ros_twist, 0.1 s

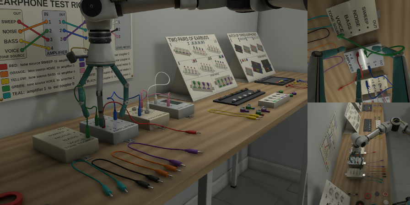R 707 -269 68, 0 0 -100, 69 -72 0, 99, tips 0 -56 200, 49 28 199, -48 28 199. Base. Camera 67 282 318, 62 -75 -25, -77 -64 0

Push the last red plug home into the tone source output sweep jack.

twist: {linear: {x: -0.001, y: 0.003, z: 0.022}, angular: {x: 0.00, y: 0.00, z: 0.00}}
gripper: {position: 0.099}
thumb: {thumb_x: 0.000, thumb_y: 0.000, thumb_z: 0.000}
index: {index_x: 0.000, index_y: 0.000, index_z: 0.000}
middle: {middle_x: 0.000, middle_y: 0.000, middle_z: 0.000}
cmd_vel: {linear: {x: 0.000, y: 0.000}, angular: {z: 0.00}}
